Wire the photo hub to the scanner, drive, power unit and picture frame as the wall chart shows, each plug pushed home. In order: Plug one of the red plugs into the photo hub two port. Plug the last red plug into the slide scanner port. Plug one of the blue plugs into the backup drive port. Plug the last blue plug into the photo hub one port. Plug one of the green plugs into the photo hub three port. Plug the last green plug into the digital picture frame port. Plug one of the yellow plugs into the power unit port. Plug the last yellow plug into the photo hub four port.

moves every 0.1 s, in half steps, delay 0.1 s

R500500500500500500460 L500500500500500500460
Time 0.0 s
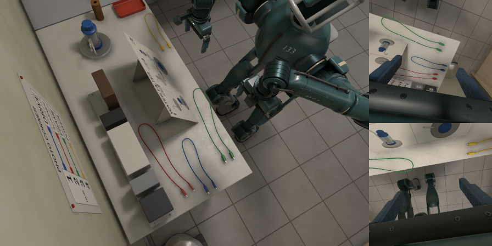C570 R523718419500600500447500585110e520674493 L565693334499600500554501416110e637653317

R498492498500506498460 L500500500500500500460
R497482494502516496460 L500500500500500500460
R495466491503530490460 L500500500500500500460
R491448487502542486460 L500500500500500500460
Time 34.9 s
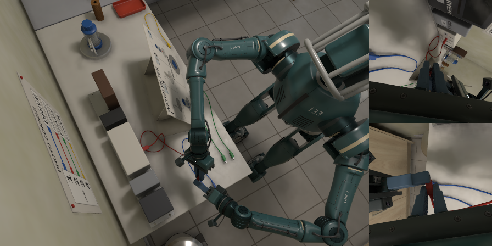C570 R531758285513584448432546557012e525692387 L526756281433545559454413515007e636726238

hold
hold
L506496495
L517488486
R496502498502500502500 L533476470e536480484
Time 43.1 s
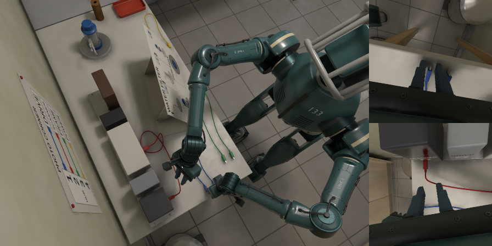C570 R511753282486591461435522572024e528689377 L551782277495600501413496450014e616698247

hold
hold
hold
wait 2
L500488500500502502500
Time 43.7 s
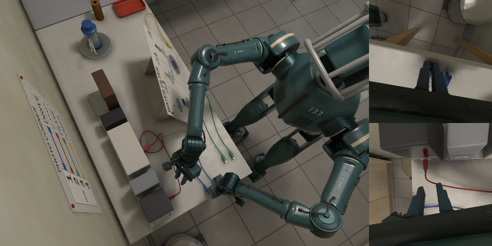C570 R511753282486591461435522572024e528689377 L551782277495600501413496450007e616698247

R502500500498498498500 L498478500502506504500
R510498503495492492500 L488474501508522517500
R517494508493486489500 L476476505514538533500
R522486514491484489500 L469476508515546545500
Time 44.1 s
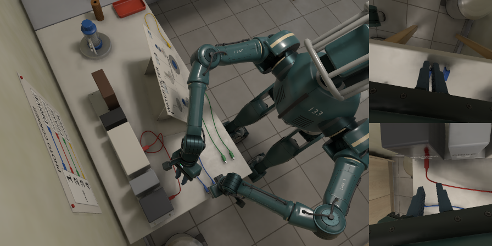C570 R512753282490590459433525570024e528689379 L550778278490599504410492457007e619698245

R524478519489482487500 L463474510514550551500e553516470
R525470523488482485500 L457466511508550555500e549522474
R523466528486482485500 L453456511504548558500e544526479
R526464533487482487500 L451444509501544560500
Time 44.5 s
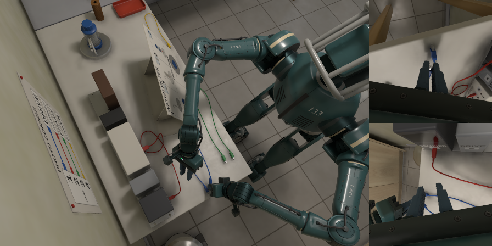C570 R517749286504587451428537559024e525692388 L542772280459589522409460490007e630702238

R528462535487482487500 L449434510497542561500
R528462533487484489500 L449426510492536559500
R525470527489486489500e496504541 L453424509492528553500
R521492510493490493500 L469444508494518537500
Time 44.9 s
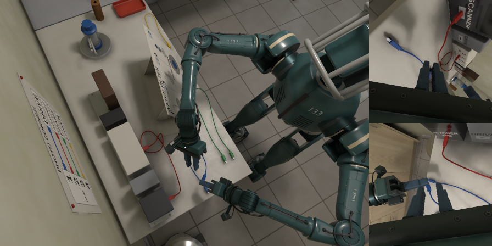C570 R523740294519580444425549545024e522694400 L531758282433564537437425517007e637708236

R515510492496494496500 L482470502498510518500
R511512491 L492488499499504508500
hold
R500502500
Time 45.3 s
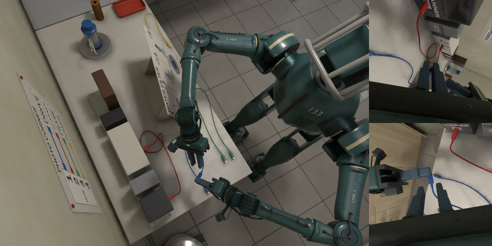C570 R527740294525577442425553539024e522695401 L526749282426553542453415524007e637711236

hold
hold
hold
R505510493
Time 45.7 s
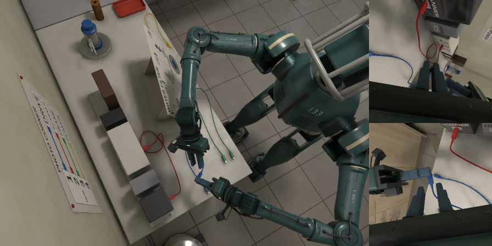C570 R527741294525577442425553539024e522695401 L526749282426552542454415524007e637711236

R511524487
R516538478500500502500
R517542474
R515538474
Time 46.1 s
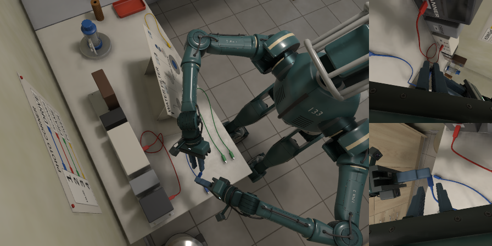C570 R529745291524578442424553539024e522697399 L526749282426553542453415524007e637711236

R508528481
R505516489
R503508494
hold
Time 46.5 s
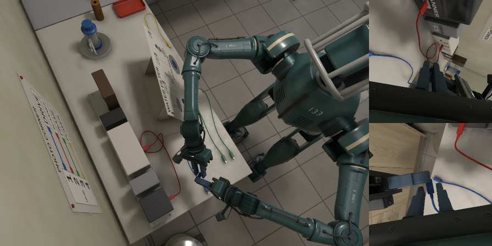C570 R531752287524578442424552539024e522700394 L526749282426553542453415524007e637711236

hold
R500500500500500500476
hold
hold
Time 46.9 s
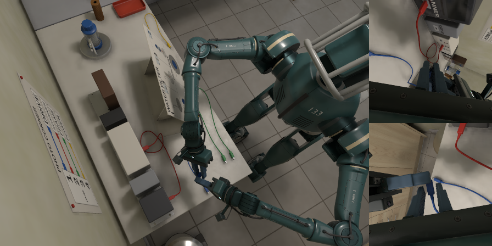C570 R532752287524578442424552539018e522700394 L526749282426553542453415524007e637711236

hold
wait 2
L500500502500500500510
L500500502500500500509
hold
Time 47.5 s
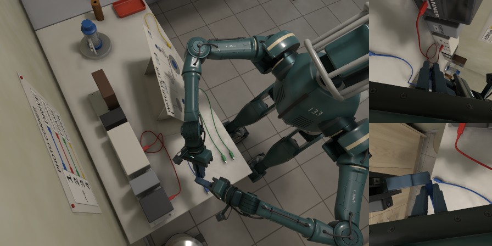C570 R532752287524578442424552539012e522700394 L526749282426553541453415524007e637711236

hold
hold
hold
L506496495
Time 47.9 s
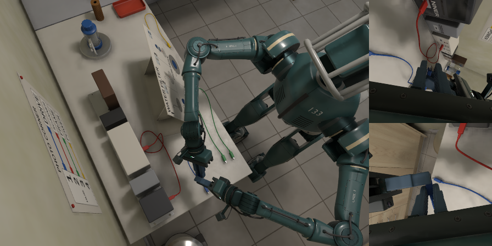C570 R532752287524578442424552539012e522700394 L526749283426553542453415524016e637711236

L517488490
R494500501502502502500 L536476480
R484500502504506504500 L555462468
R458508501513514509500 L555462466e561484487
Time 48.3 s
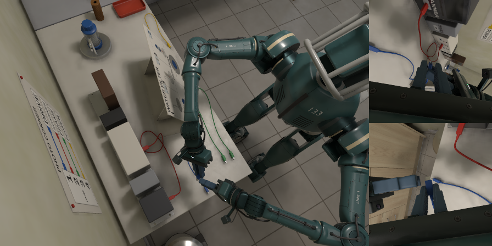C570 R531752287523578442424551540012e522700394 L532746279426553541453415524016e642710234

R420522505528528519500 L538476476
R400534509535540526500 L517492488
R403544511534546532500 L506502495
R413554514530546535500 L498504498
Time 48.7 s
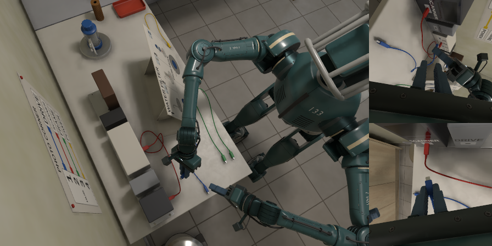C570 R513758288498590457430530565012e524694387 L539741275426553542453415525016e652708232

R423562515526544533500e527492435 L494508499
R441560513519534528500e525502439 L492508501
R462548506510522521500e516514460 L494504503
R480532502505512511500e509514475
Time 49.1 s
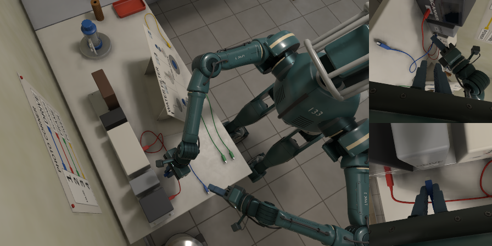C570 R499770290468592478448503586012e530692373 L538743275426553542453415524016e651709232

R490520499
R496508498
hold
hold
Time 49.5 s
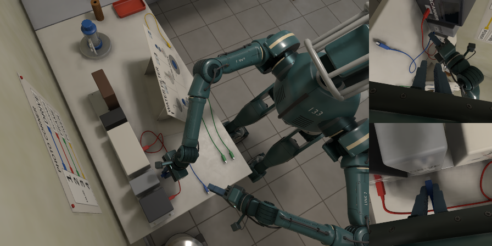C570 R497774290465591480451500587012e531694369 L538743275426553542453415524016e651709232

R498500500
R494500499
R492500497
R491500495
R489500495
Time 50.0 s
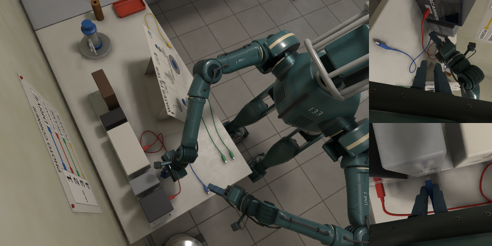C570 R496774290465591480451500587012e531695369 L538743275426553542453415524016e651709232

R492500497
R492500497
R489500495
R489500495
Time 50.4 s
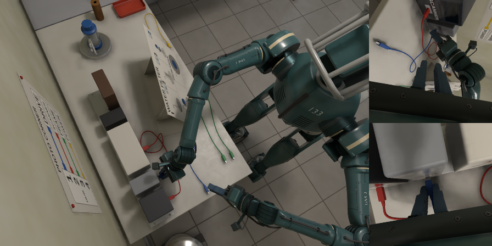C570 R494774289465591480451500587012e531696368 L538743275426553542453415525016e651709232

R487500493
R485502492
R483502492
R481502492
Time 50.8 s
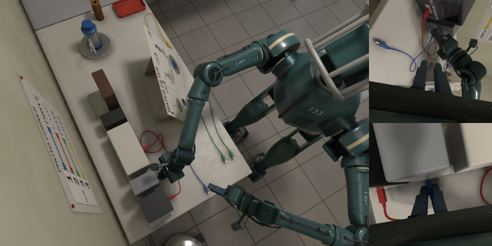C570 R493774289465592481451500587012e532697367 L538742275426553542454415525016e651709233

R489502495
R494502499
R498502500
R500502502
